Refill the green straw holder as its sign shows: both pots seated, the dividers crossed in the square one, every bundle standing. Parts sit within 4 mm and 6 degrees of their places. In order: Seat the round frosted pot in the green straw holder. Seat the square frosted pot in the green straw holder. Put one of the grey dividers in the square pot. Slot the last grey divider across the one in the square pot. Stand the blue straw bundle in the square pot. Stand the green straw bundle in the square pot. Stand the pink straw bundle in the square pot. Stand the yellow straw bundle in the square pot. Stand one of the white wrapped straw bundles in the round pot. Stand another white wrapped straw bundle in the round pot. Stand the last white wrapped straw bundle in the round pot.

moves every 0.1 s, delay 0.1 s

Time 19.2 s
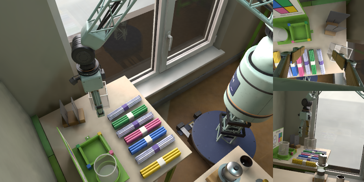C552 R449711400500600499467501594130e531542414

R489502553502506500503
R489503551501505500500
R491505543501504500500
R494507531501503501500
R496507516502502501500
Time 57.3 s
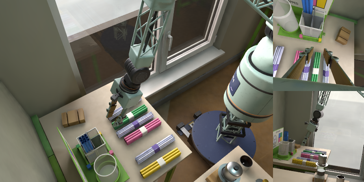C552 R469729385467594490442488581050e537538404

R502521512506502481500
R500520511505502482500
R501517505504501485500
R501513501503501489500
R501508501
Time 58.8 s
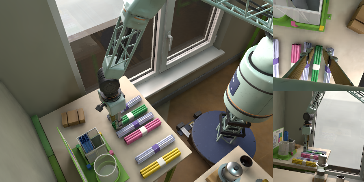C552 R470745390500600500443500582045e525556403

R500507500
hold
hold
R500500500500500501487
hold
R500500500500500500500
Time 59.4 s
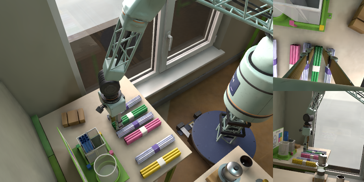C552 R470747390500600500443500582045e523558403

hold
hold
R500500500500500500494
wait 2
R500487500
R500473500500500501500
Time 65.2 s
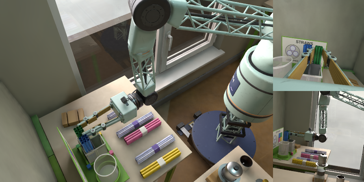C552 R441707359418499443443500582036e509589406

hold
R500500500
hold
hold
hold
R500500500500500500510
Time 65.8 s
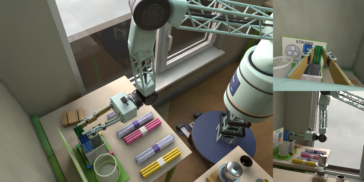C552 R441707359418500443443500582036e509589406

R500500500500500500503
hold
R500494500
R500485500
R501478500
R501476500
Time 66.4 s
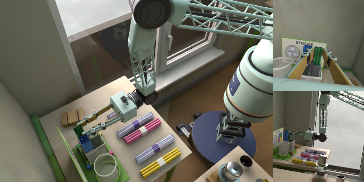C552 R441704359418500443443500582040e510586406

R503479502501500499500
R505482504502500497500
R510491507506501493500
R515499509510502489500
R519506509512502487500
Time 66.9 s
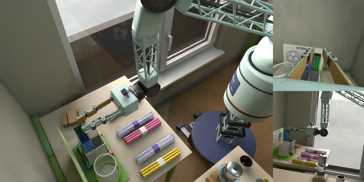C552 R444695360417506444444500583040e515572408

R520511507513502485503
R520515505514502484500
R522516503514501484500
R521518503514501484500
R521519502514501484500
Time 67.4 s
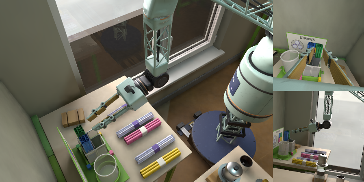C552 R454700364421536451446494584043e526552406

R521518502514501483500
R522519502514501483500
R523519503514501483503
R523519503513501483500
R523519502513501482500
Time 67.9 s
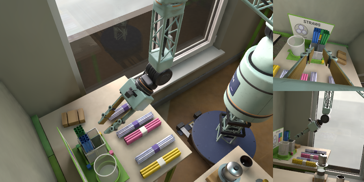C552 R465710365434565463445490583043e537538401

R522520502513501482500
R523520502512501482500
R522521502511501482500
R520521502511501482500
R519522502510501482503
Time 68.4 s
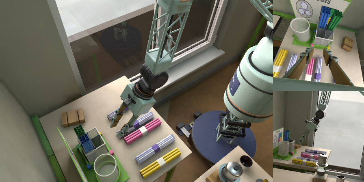C552 R477721367456587479443491582046e544533395

R518523502510502481500
R516525502509502481500
R513525501508502482500
R510525501506502484500
R506520501505502487500
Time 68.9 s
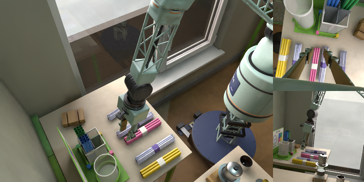C552 R486733368485599495443496582049e540540388

R503516500503502490500
R501508500
R500503501
R501500500500500500500
hold
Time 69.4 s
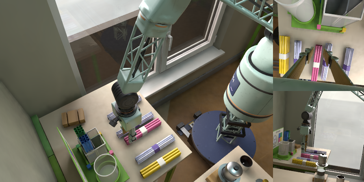C552 R488739368500600500445500583049e535548386

hold
R500505500500500500496
R500511500
R500515500
R500513500
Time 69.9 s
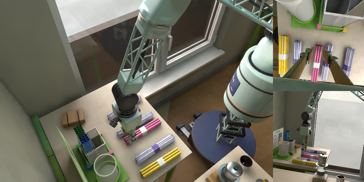C552 R488742368500600500445500583045e534550386

R499511500
R500511500
hold
R500502500
hold
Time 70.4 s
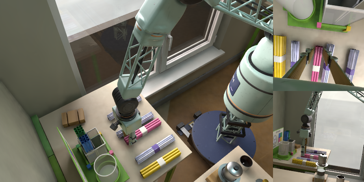C552 R488747368500600500445500583045e531554385

R500500500500500500487
hold
hold
hold
hold
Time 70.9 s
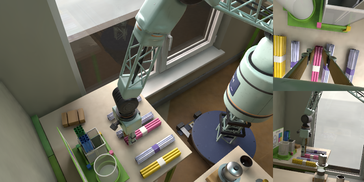C552 R488747368500600500445500583036e531554385

hold
R500500500500500500494
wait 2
R500486500
R500472500500500501500
R500461500498499505500
R499461500496499510500
R499461500495498514500
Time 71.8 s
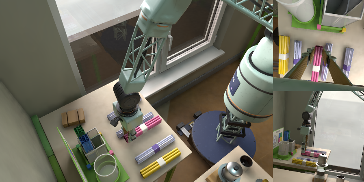C552 R488738368497600499444499583036e536546387

R499461500494498517500
R498463499493498518500
R497462499492498518500
R496462499491498517500
R495463497490498517500
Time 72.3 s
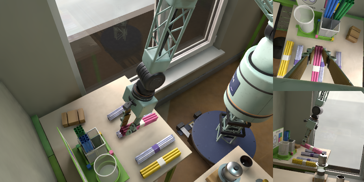C552 R487718368468594487443492582036e550527393

R495463497489499517500
R494462497489499517500
R492463497489499517500
R489464496488499517500
R488464495487499517500
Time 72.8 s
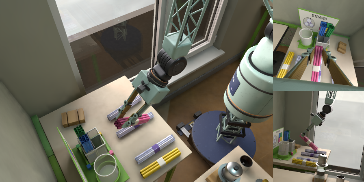C552 R484698366442576471444489582036e557518399

R486466495486499516500
R484467495486499517500
R482469494486499517500
R479471492485499517500
R478473492485498517500
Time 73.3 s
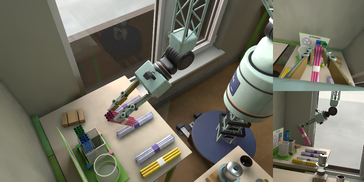C552 R477680364425550457446492584036e553520404

R477476490485498517500
R475481488485498517500
R474486487485498517500
R475493487486497516500
R481498489489497513500
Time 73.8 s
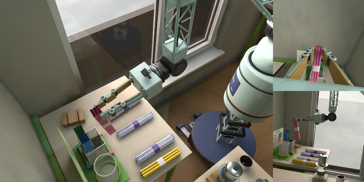C552 R466667359417518447445498584036e539534405

R487502491492498509500
R493503495
R498503498498500502500
hold
hold
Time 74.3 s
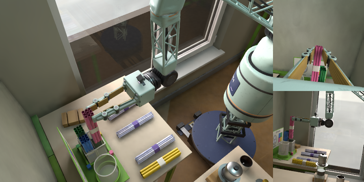C552 R460667355418500443443500582036e529549403

hold
hold
R499509500
R499517500
R499522500
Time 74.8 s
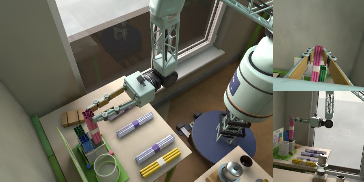C552 R460669355418500443443500582036e528550403

R500523499
R501529500
R500537500
R500542500
R500543500
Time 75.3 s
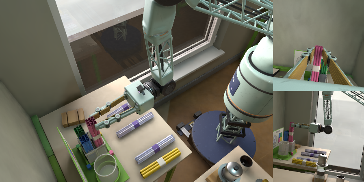C552 R460684355418500443443500582036e520564401

R500542500
R500539500
R500531500
R500522500
R500515500
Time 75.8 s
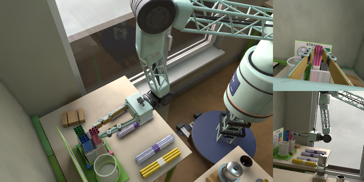C552 R460704355418499443443500582036e512586399

R500510500
R500506500
hold
hold
R500500500500500500500
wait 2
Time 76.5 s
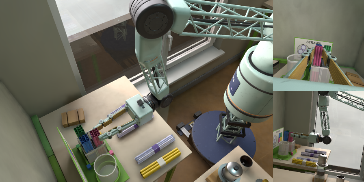C552 R460707355418499443443500582036e510591398

hold
R500500500500500500513
hold
hold
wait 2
R509501506
